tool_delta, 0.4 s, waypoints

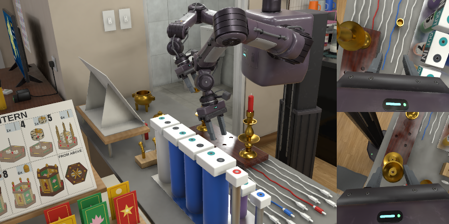R 100 501 1436, 41 87 -29, -58 0 -82, 52. L 159 580 1111, 22 94 -26, -77 0 -64, 50. Base. Camera 733, -2 39 92, 100 5 0

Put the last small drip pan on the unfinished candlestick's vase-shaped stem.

R510500508500500500490 L500500500500500500500 B500500500
